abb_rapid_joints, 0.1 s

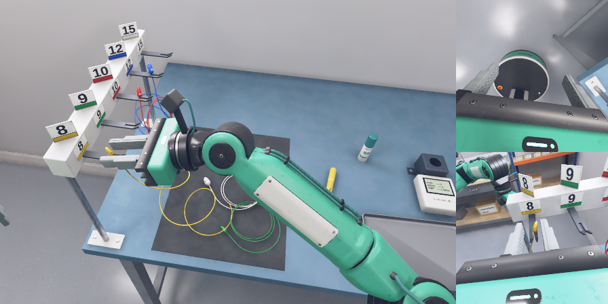R joints 98 105 -69 132 141 -43 -32, 412 -328 294, 58 77 -26, 80 -60 0, 29. L joints 101 16 -85 101 102 -96 86, 500 -25 120, 0 0 -100, 0 -100 0, 110. Torso joints 472. Camera 0 -321 733, 56 -32 -76, -47 -88 2
T_ROB_R: MoveAbsJ [97.9,105.2,-69.4,132.2,141.1,-43.2,-31.6], vmax, fine, tool0;
T_ROB_R: g_MoveTo 29.1;
T_ROB_L: MoveAbsJ [101.1,16.2,-84.7,101.0,102.1,-96.1,85.9], vmax, fine, tool0;
T_ROB_L: g_MoveTo 110.0;
Set_torso [472.0];

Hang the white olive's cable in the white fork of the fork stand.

! wait
